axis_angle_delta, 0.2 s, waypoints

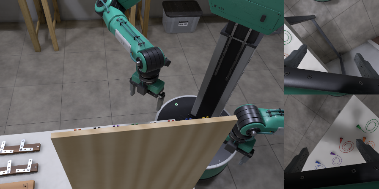R 477 -157 173, 0 0 -100, 0 100 0, 110. L 465 186 126, 0 0 -100, 0 100 0, 110. Base. Camera 1001 129 923, -55 -32 -77, -57 82 7

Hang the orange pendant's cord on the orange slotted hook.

right position: -0.1 0.0 0.0; rotation: -0.31 -0.95 0.00 0.1
left position: 0.0 0.0 0.0; rotation: -0.24 -0.97 -0.08 0.1
base: 0.7 -3.1 4.8
